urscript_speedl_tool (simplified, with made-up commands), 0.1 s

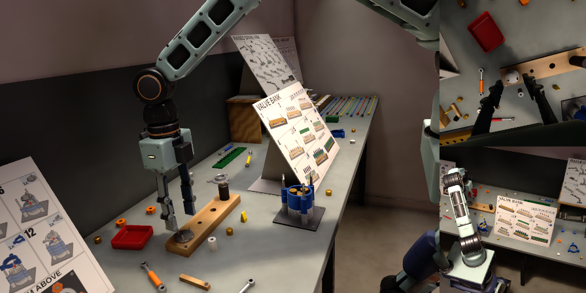R -126 327 557, 1 100 0, 51 0 86, 54. Base. Camera 411, -4 31 95, 99 12 0

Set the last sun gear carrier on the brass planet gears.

speedl(in_tool([0.000, 0.001, 0.039, 0.00, 0.00, 0.00]), a=5)
rq_move(155)
set_base([0.000, 0.000, 0.00])
